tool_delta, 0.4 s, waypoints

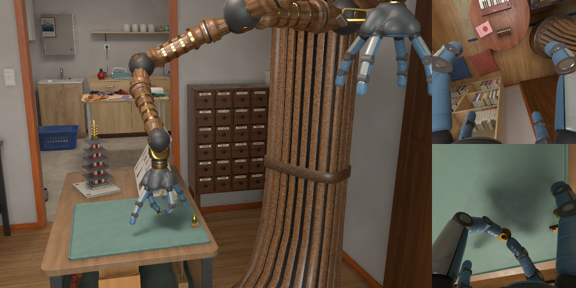R -206 662 1507, -1 100 0, 69 0 -72, 21, tips 0 -20 163, 119 0 176, 1 20 163, -124 0 173. L 392 115 1005, 0 100 0, -72 0 70, 195, tips 0 110 179, 110 0 179, 0 -110 179, -110 0 179. Base. Camera 721, 0 25 97, 100 -1 0

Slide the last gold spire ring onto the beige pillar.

R502444465500500500485t500504497i497500501m499493495r507500503 L499500500500500500500 B500500500
